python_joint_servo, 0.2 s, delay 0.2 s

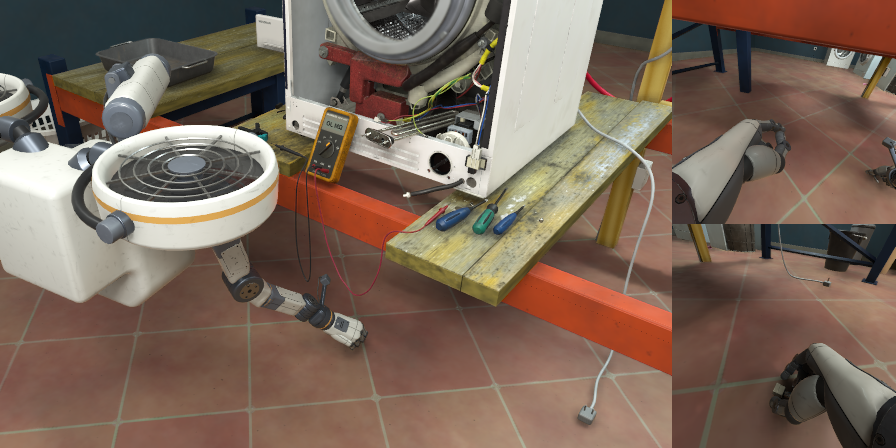R joints 14 -3 32 38 -84 -20 133, 441 -339 16, 50 6 -86, 13 -99 0, 16, tips 16 26 125, 15 70 125, 6 44 74, -10 40 66, -21 39 60. L joints -20 53 -45 130 -39 -36 126, 298 71 256, 26 -67 -69, -95 -29 -9, 0, tips 33 -78 94, 28 -110 122, 6 -40 64, -10 -38 59, -22 -38 55. Torso joints 17. Camera -779 -915 1238, 75 39 -53, 47 -88 1
right.servo_j([0.250, -0.048, 0.560, 0.668, -1.474, -0.347, 2.328])
right.gripper.move(0.016)
right.move_thumb(0.016, 0.026, 0.125)
right.move_index(0.015, 0.070, 0.125)
right.move_middle(0.006, 0.044, 0.074)
right.move_ring(-0.010, 0.040, 0.066)
right.move_little(-0.021, 0.039, 0.060)
left.servo_j([-0.352, 0.933, -0.784, 2.274, -0.683, -0.634, 2.196])
left.gripper.move(0.000)
left.move_thumb(0.033, -0.078, 0.094)
left.move_index(0.028, -0.110, 0.122)
left.move_middle(0.006, -0.040, 0.064)
left.move_ring(-0.010, -0.038, 0.059)
left.move_little(-0.022, -0.038, 0.055)
torso.move(0.017)

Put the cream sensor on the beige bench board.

right.servo_j([0.224, -0.036, 0.465, 0.677, -1.467, -0.397, 2.395])
right.gripper.move(0.018)
right.move_thumb(0.015, 0.025, 0.125)
left.servo_j([-0.353, 0.930, -0.783, 2.269, -0.687, -0.631, 2.198])
left.move_thumb(0.033, -0.078, 0.095)
left.move_ring(-0.010, -0.037, 0.059)
torso.move(0.018)
